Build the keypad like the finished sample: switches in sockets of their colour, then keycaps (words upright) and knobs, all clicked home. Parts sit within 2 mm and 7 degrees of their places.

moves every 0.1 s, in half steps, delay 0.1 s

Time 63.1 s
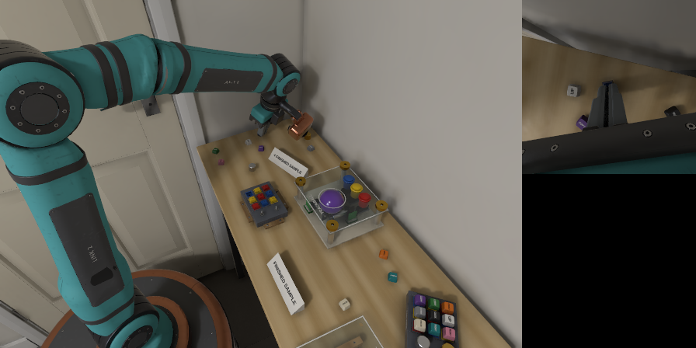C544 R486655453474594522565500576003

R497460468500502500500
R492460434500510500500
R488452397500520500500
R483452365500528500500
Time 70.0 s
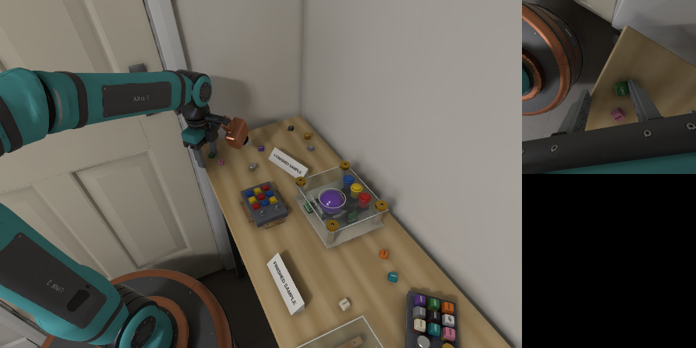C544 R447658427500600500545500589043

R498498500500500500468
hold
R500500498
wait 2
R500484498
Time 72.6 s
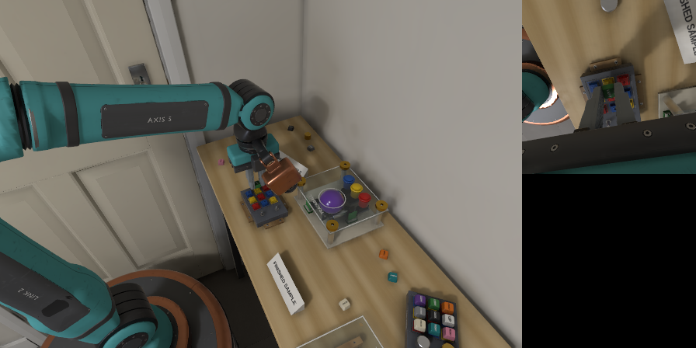C544 R484647390500600500592500540016

R500516498
R500514500
R500516500
R498516500
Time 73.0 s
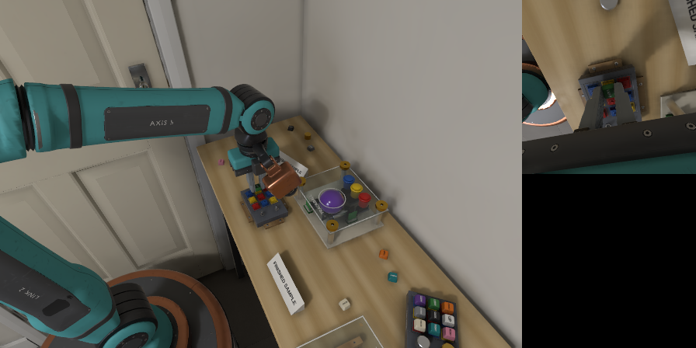C544 R484650390500600500592500540016

R498518498
R498520498
R498510498
R498500498
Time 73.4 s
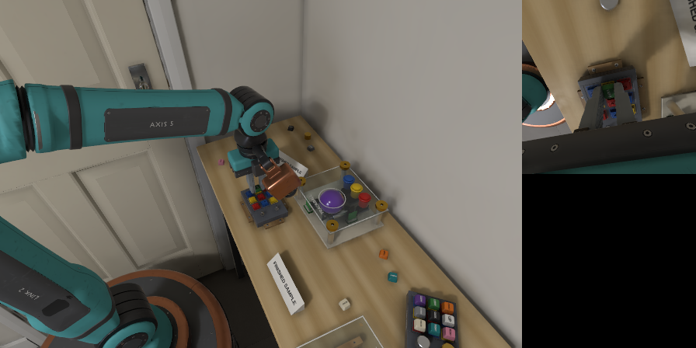C544 R484651390500600500592500540016

R498498498
hold
hold
hold
hold
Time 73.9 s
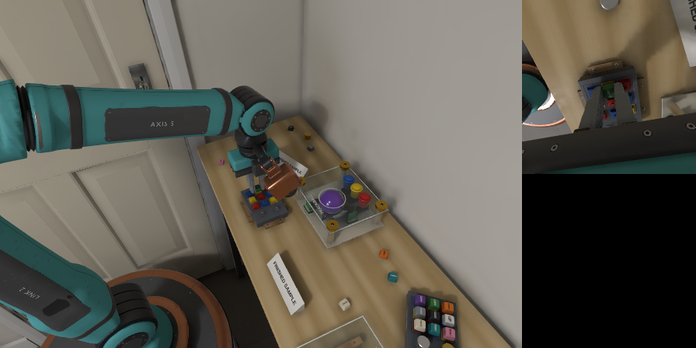C544 R484651390500600500592500540016

R498498498500500500510
R498498498500500500503
hold
hold
hold
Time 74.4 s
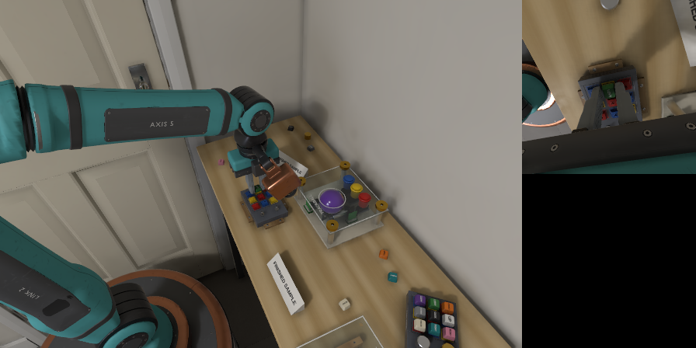C544 R484651390500600500592500540019

R500498500
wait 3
R498478498
R496460501
R488458512500504500500
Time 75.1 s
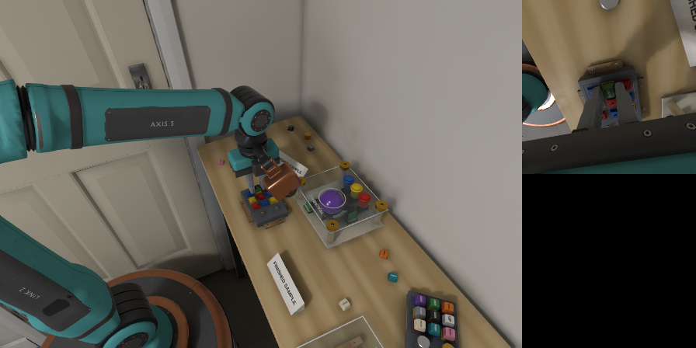C544 R484650390500600500592500540019

R476472528500508500509
R454482556500518500500
R435482579500530500500
R420486595500538500500
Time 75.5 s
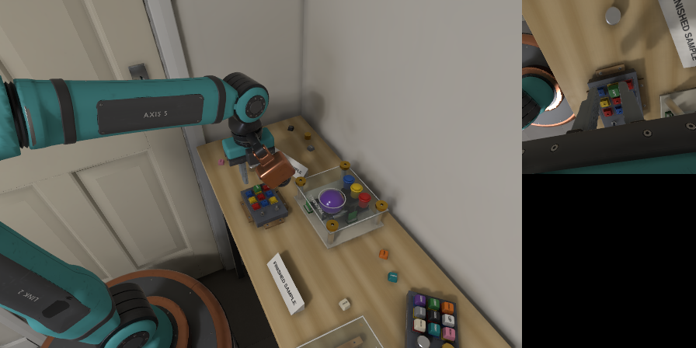C544 R481645394500600500594500535028

R415494602500542500500
R415508602502542502500
R420516597502540502500
R437520577502530502500
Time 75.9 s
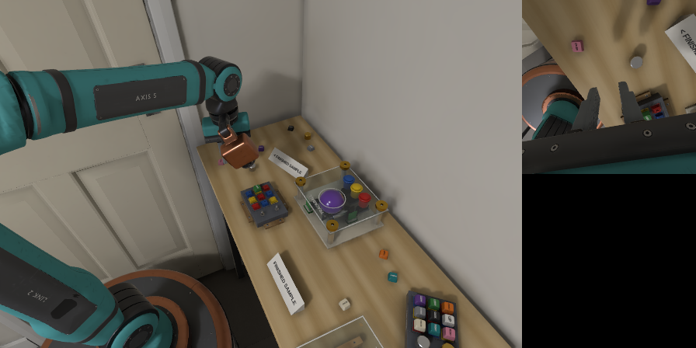C544 R466644412501600499599499511028

R456516553500518502500
R476510526
hold
hold
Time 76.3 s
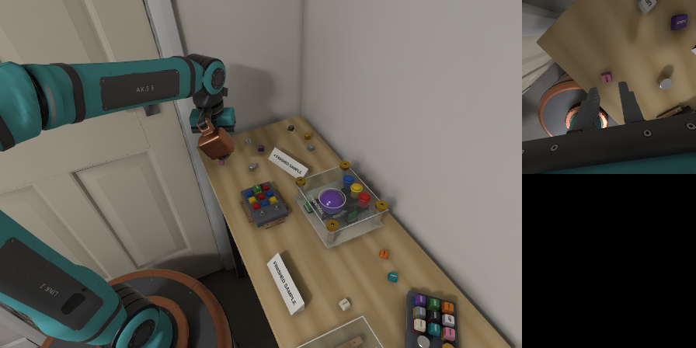C544 R457647423500600499600500497028

hold
R498516498
R498534498
R498548500
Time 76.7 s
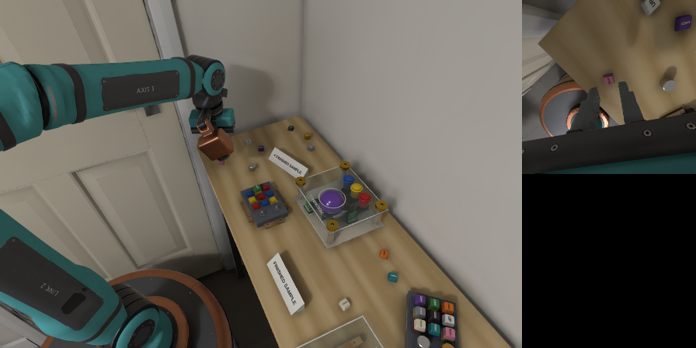C544 R456648423500600499600500497028

R500546500
R500536500
R500524498
hold
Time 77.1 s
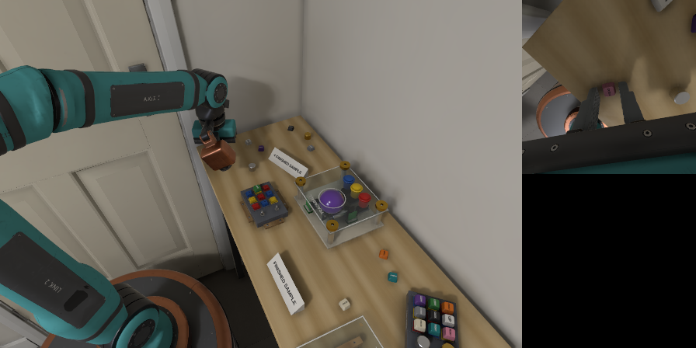C544 R457657423499600499600501497028

hold
hold
R498498498500500500472
hold
hold
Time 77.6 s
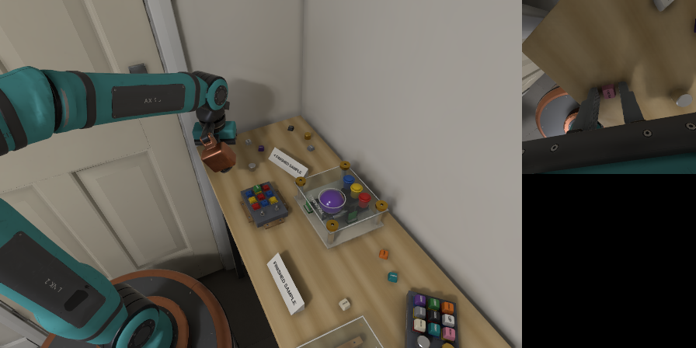C544 R457658423499600500600500497020

hold
R500496498
R500484498
R501470496502498500500
R506466489502488500500
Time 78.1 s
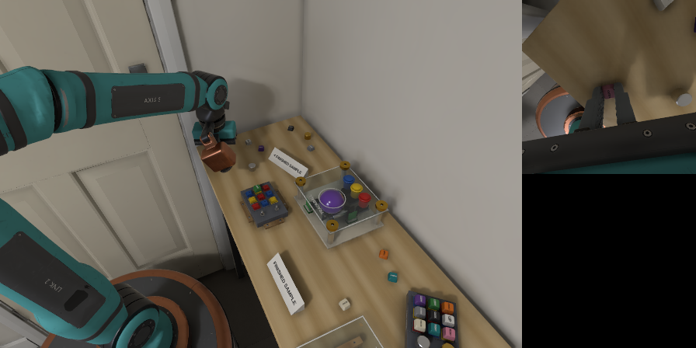C544 R457657423499600499600501497016

R515470477500474500500
R521474466500444500500
R528474459500416498500
R529474455500394498500
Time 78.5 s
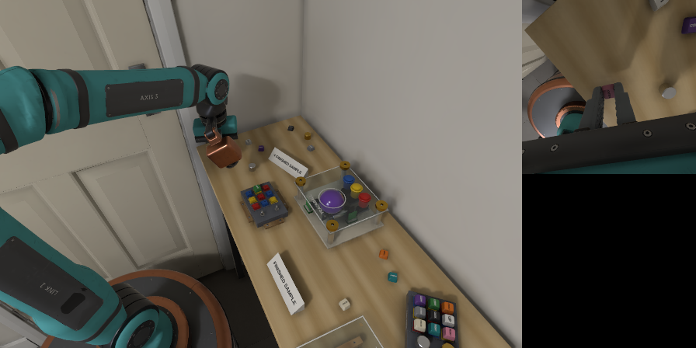C544 R459652420499600500599501512016

R531474453500386498500
R533476452500384500500
R533478452500384500500
R535480452500384498500
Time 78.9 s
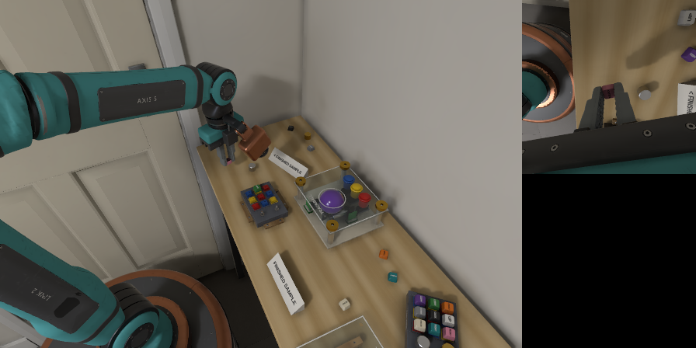C544 R465647412499600500569501572016

R535482452500384498500
R535484452502382498500
R535488452500382500500
R537490452500382500500
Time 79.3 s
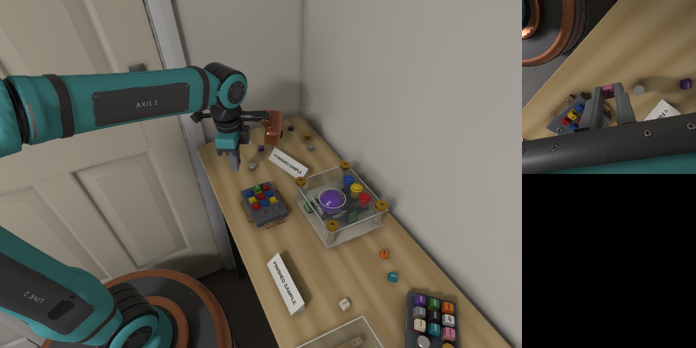C544 R471644404500600500503500600016

R539492453500384500500
R539496453500384500500
R539498453500384498500
R539500453500384498500
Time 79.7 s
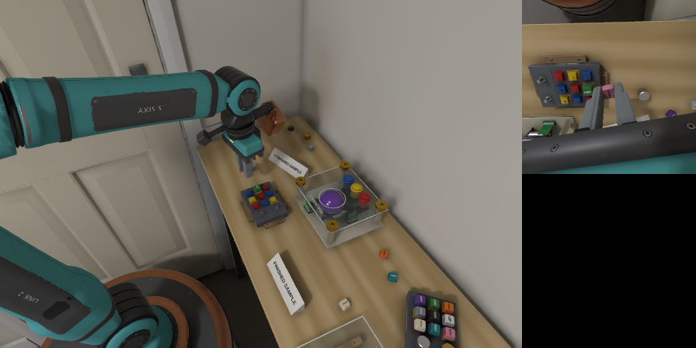C544 R478643396500600500436500577016

R542502455500382500500
R542504457500384500500
R545506461500386500500
R543508463500398498500
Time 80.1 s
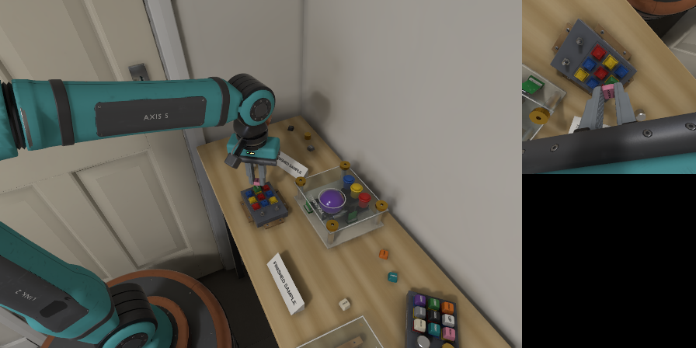C544 R486644388500600500401500514016

R538510470500424498500
R529512477498454500500
R516512487498478500500
R505512495
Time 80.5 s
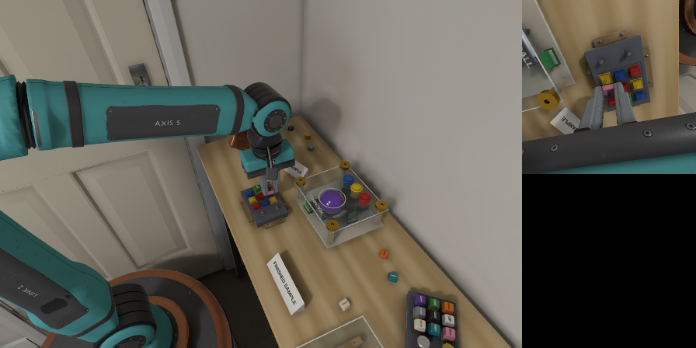C544 R493646382500600501407500463016

hold
hold
hold
R500506500
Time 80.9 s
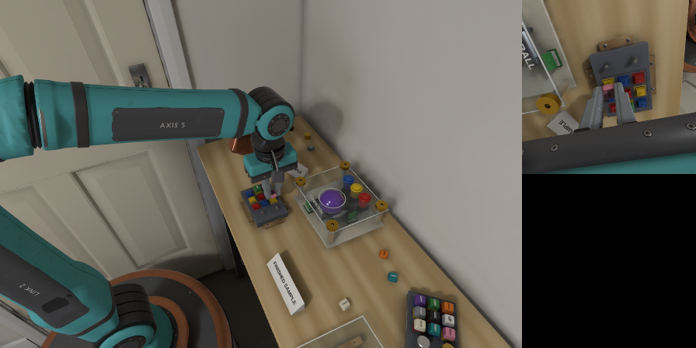C544 R494648382500600500408500460016

R500512500
R500516500
R498516498
R498516498
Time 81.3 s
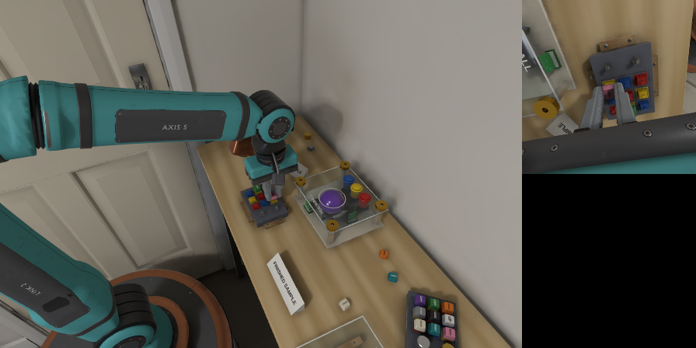C544 R494650382500600500408500460016

R498516498
R498520500
R498522500
R498512500
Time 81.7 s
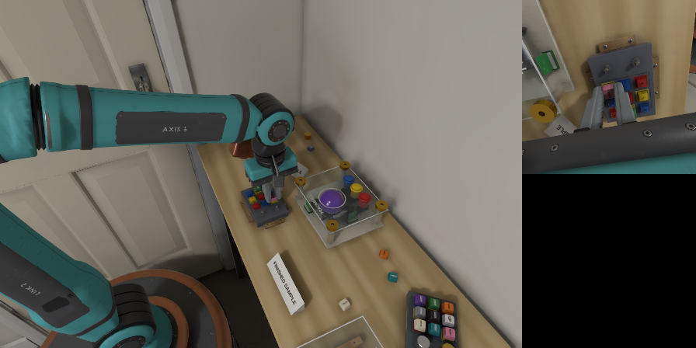C544 R494651382500600500408500460016

R498502498
R498498498
hold
hold
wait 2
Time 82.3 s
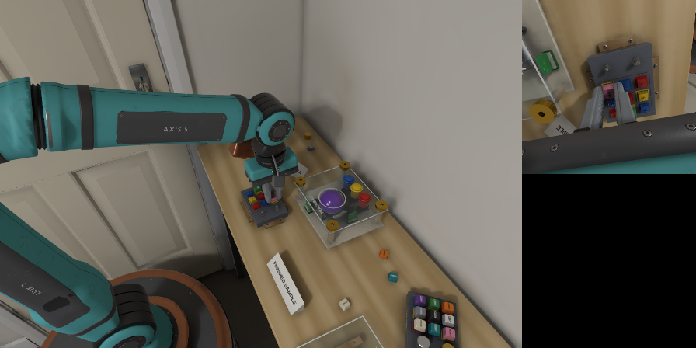C544 R494651382500600500408500460016

R498498498500500500510
R498498500500500500503
hold
R498498498
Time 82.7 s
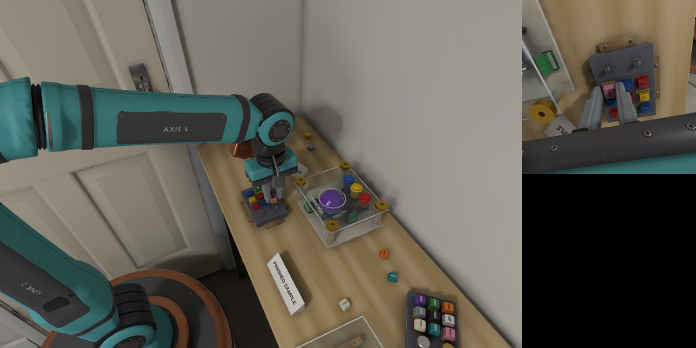C544 R494651382500600500408500460019

hold
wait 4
R498478500
R498460498
R491450493
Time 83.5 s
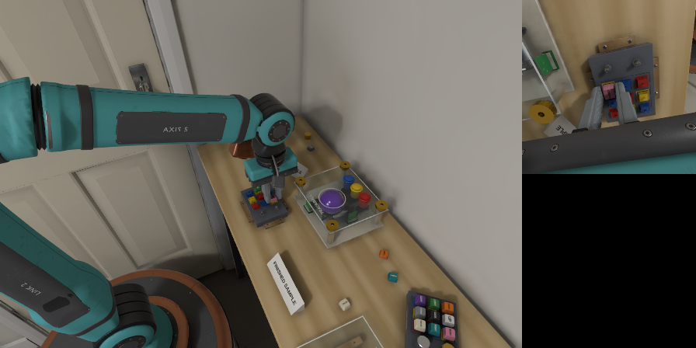C544 R494651382500600500408500460019

R487452484500500500540
R502446459500500500540
R528440433500500500540
R565452411500500500529
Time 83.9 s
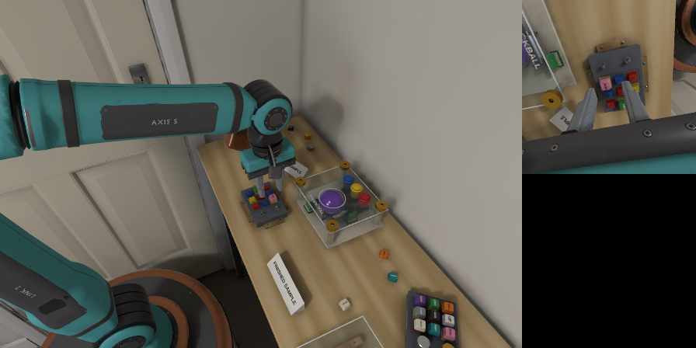C544 R493642379500600500408500460047

R595472404500498500500
R613492404500484500500
R619498403498466498500
R621500402498448498500
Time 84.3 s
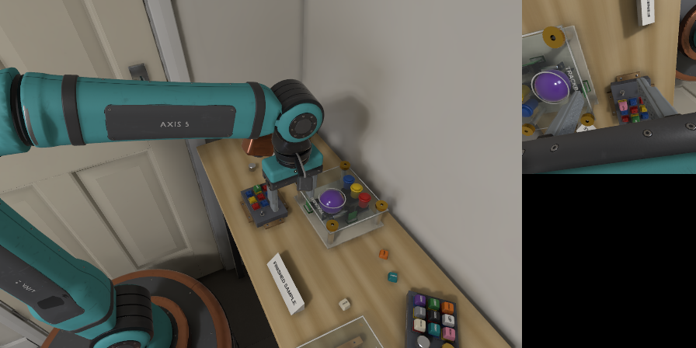C544 R508635363499600501410500457076

R621500402498438498500
R621510408498434498500
R620522415498432498500
R614548436498436498500
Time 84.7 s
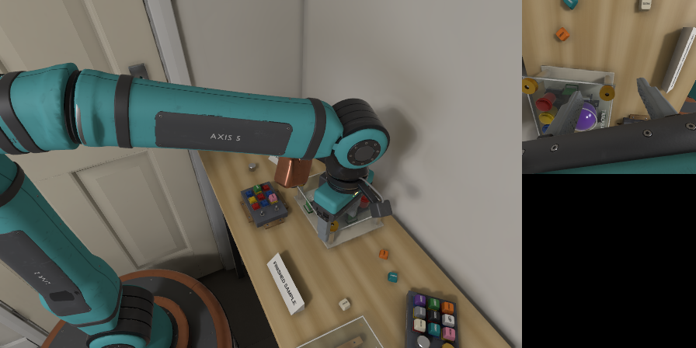C544 R530636346500600501430500429076

R601568458498442498500
R572568483498458498500
R542554498498476498500
R517528503
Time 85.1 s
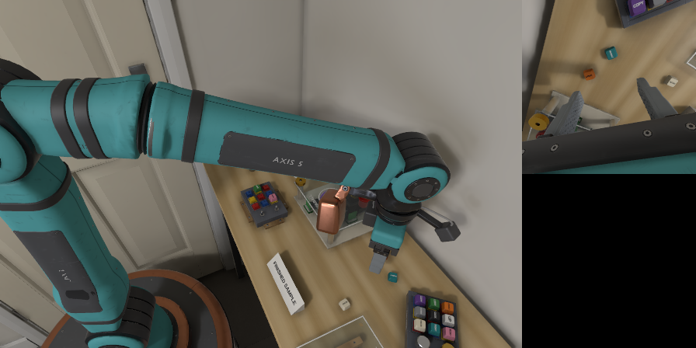C544 R548646338500600501459500409076

hold
R500500502500500500500
R498498500
hold
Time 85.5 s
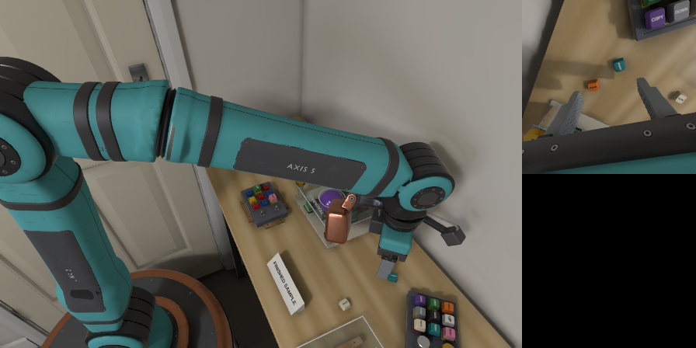C544 R551650338500600500463500407076

hold
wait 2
R496496503
hold
hold
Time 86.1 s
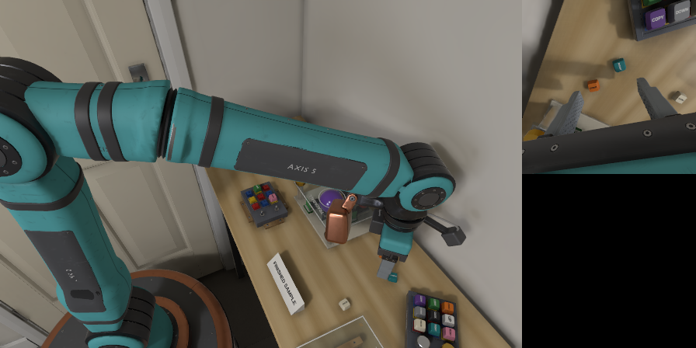C544 R551650338500600500463500407076

hold
R495518497500502500510
R493538495500504500500
R493544495
